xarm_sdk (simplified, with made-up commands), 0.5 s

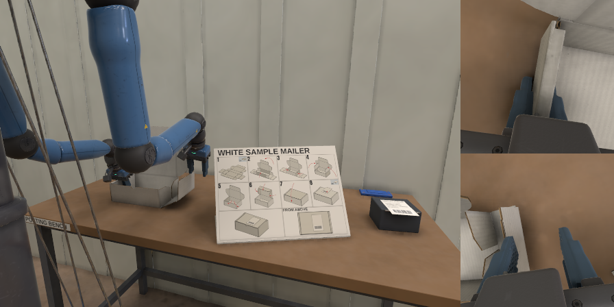R 507 -235 988, 38 11 -92, -6 -99 -14, 51. L 528 121 871, 36 -2 -93, -7 -100 0, 14. Base. Camera -478 -611 1296, 95 23 -22, 24 -97 -1
right.set_servo_cartesian([506.6, -235.1, 987.7, -171.2, -21.5, -6.6])
right.set_gripper_position(457)
left.set_servo_cartesian([528.3, 120.8, 870.9, -179.9, -20.9, -3.8])
left.set_gripper_position(125)
base.move(0.0, 0.0, 0.0)

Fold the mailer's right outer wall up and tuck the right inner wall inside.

right.set_servo_cartesian([508.0, -241.5, 902.7, -162.8, -21.0, -10.0])
left.set_servo_cartesian([527.0, 121.0, 861.2, -180.0, -21.9, -3.8])
left.set_gripper_position(104)
